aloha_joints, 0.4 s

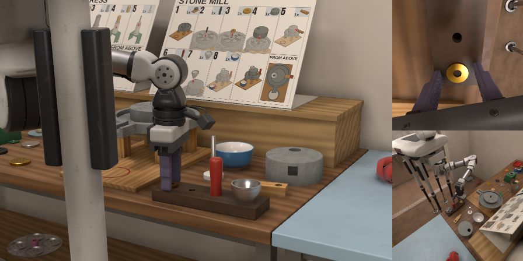R joints -49 99 96 134 87 80 4, 568 -100 39, 0 0 -100, -100 -3 0, 48. Torso joints 572. Camera -526 -517 435, 92 30 -24, 31 -95 -1
[-0.864, 1.730, 1.672, 2.346, 1.525, 1.390, 0.072, 0.43, 0.572]

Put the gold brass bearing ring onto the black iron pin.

[-0.863, 1.729, 1.676, 2.346, 1.529, 1.389, 0.071, 0.10, 0.572]
